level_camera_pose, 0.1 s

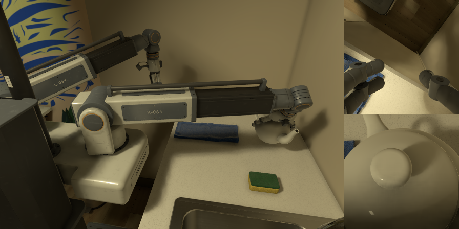R 419 513 786, 5 80 60, 100 0 -8, 126, tips 0 -76 145, 12 73 146, -12 74 146. L -96 426 1006, 0 100 0, -33 0 94, 40, tips 0 29 145, 12 -28 146, -12 -28 147. Camera 622, -1 50 87, 100 2 0
R605628446505580560600500492126t500500500i500500500m500500500 L476606501500600500467500594040t500500500i500500500m500500500

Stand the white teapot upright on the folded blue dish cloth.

R595628450503580560600500495118t500525507i500480506m500480506
